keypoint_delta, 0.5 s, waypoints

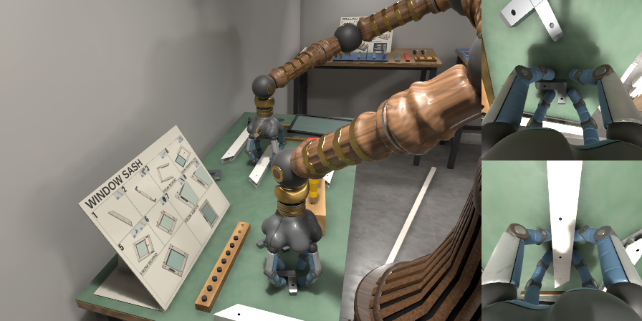R 60 635 1229, 1 100 2, -44 -2 90, 51, tips 0 -35 177, 35 3 177, 3 35 178, -35 -2 177. L 82 635 638, 0 100 0, 74 0 67, 48, tips 0 33 179, 33 1 179, 0 -34 178, -33 0 179. Base. Camera 653, -3 46 89, 100 6 0

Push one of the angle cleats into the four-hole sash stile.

R499500498495501517508501490t501511495i481486491m486481490r515512493 L501502500492501492506500506t500494500i496499500m500504500r504500500 B500500500
